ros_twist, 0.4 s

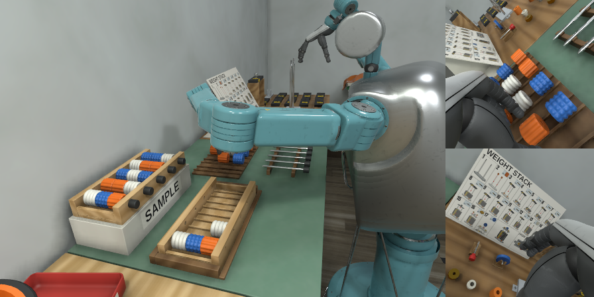R 440 -282 316, 0 0 -100, 100 0 0, 96, tips 15 -12 123, 21 106 124, 4 106 125. L 565 214 80, -1 1 -100, -29 96 1, 28, tips 15 -17 124, 15 -77 126, 6 -43 74. Base. Camera -11 939 447, 58 -73 -37, -80 -60 -7

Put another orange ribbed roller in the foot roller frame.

right_twist: {linear: {x: 0.000, y: 0.000, z: 0.000}, angular: {x: 0.00, y: 0.00, z: 0.00}}
right_gripper: {position: 0.096}
right_thumb: {thumb_x: 0.000, thumb_y: 0.000, thumb_z: 0.000}
right_index: {index_x: 0.000, index_y: 0.000, index_z: 0.000}
right_middle: {middle_x: 0.000, middle_y: 0.000, middle_z: 0.000}
left_twist: {linear: {x: 0.029, y: -0.039, z: 0.000}, angular: {x: 0.00, y: 0.00, z: 0.00}}
left_gripper: {position: 0.028}
left_thumb: {thumb_x: 0.000, thumb_y: 0.000, thumb_z: 0.000}
left_index: {index_x: 0.000, index_y: 0.000, index_z: 0.000}
left_middle: {middle_x: 0.000, middle_y: 0.000, middle_z: 0.000}
cmd_vel: {linear: {x: 0.000, y: 0.000}, angular: {z: 0.000}}
